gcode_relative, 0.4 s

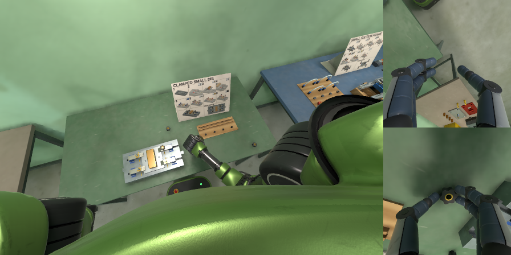R 353 -109 20, -8 11 -99, -60 79 13, 29, tips 0 -24 145, 12 23 147, -12 23 147. L 89 718 351, 0 0 -100, -80 60 0, 40, tips 0 29 145, 12 -28 146, -12 -29 147. Base. Camera 91 -13 957, 42 -11 -90, -25 -97 0

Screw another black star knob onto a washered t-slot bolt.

T1 G91 G1 X0.0 Y0.0 Z0.0 A0.0 B0.0 C0.0 S10.1
T1 M100 (thumb) 0.0 4.3 -1.5
T1 M100 (index) 0.0 -3.8 -1.1
T1 M100 (middle) 0.0 -3.9 -1.1
T2 G91 G1 X0.0 Y0.0 Z0.0 A0.0 B0.0 C0.0 S40.7
